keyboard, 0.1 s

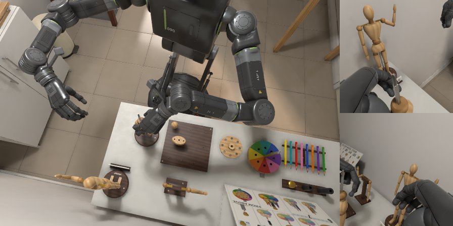R -319 720 274, 54 82 -19, 27 -38 -88, 50, tips 15 14 125, 21 79 126, 4 80 125, -12 80 122, -27 82 109. L -111 793 243, -42 87 26, 53 0 85, 46, tips 15 -16 125, 24 -78 126, 6 -78 126, -10 -40 62, -21 -39 56. Base. Camera 1033, 0 94 33, 100 0 0

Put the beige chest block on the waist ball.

L> ring 0 0 2
